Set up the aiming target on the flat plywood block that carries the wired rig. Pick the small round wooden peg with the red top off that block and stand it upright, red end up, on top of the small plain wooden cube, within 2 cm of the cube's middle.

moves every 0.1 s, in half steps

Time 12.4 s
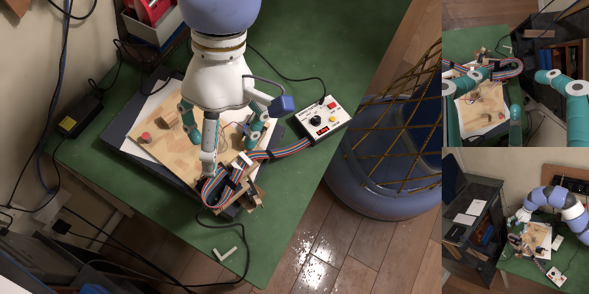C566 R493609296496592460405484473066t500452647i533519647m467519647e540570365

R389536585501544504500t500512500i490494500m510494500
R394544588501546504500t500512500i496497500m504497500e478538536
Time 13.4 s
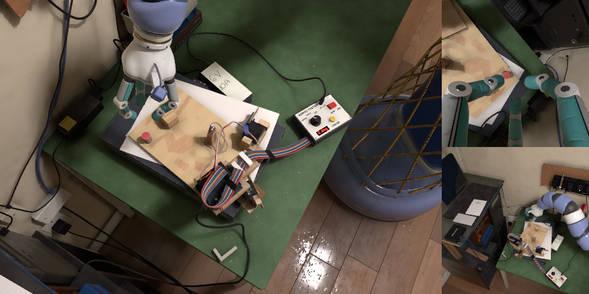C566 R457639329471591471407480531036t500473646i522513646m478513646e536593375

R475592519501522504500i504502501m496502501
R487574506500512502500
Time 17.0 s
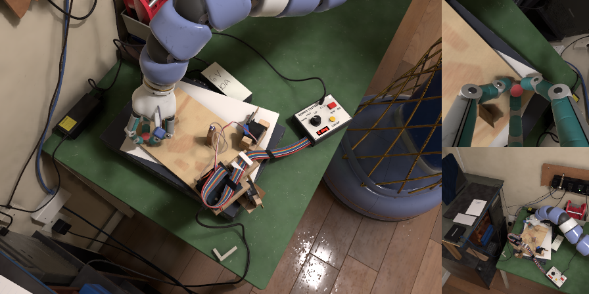C566 R454667328468591473410479539017t500485647i515509647m485509647e536610376

Ri491495495
hold
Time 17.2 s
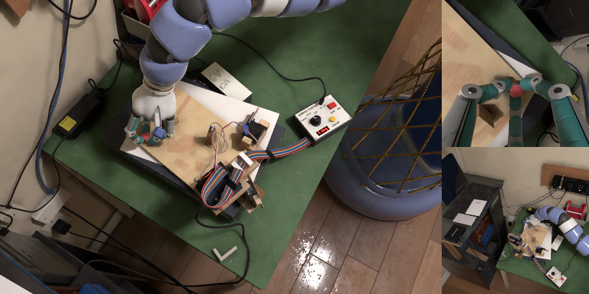C566 R454667328468591473410479539016t500485647i514508646m485508646e536610376

Rm508495496
hold
hold
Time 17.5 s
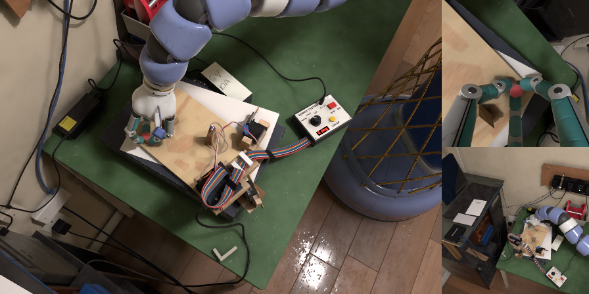C566 R454667328468591473410479539016t500485647i514508646m485508646e536610376

R502492502
R505484503500500502500
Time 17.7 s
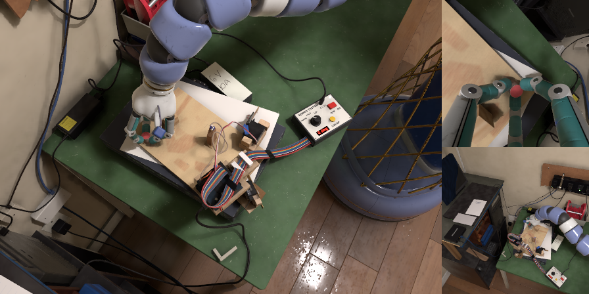C566 R454666328467591473410479539016t500485647i514508646m485508646e536610376

R509468506
R514454510e515482495
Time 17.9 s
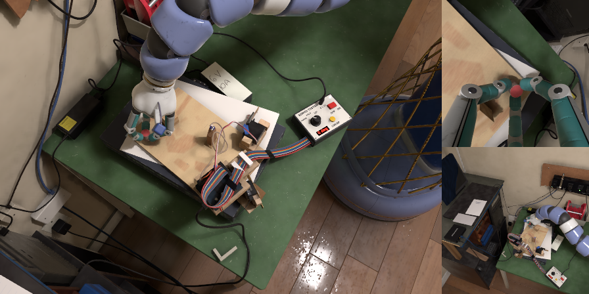C566 R454664329467590473410478539016t500485647i514508646m485508646e537610376

R523444516500502500500
R529440525500504500500
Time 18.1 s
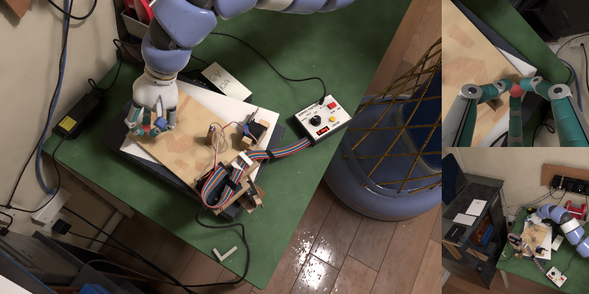C566 R456659330466590473410478539016t500485647i514508646m485508646e539608375

R531454525
R526474522502504500500
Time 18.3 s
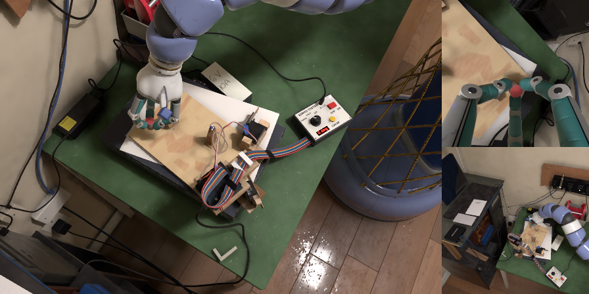C566 R458655332466590473411478540016t500485647i514508646m485508646e542607374

R517488515
hold
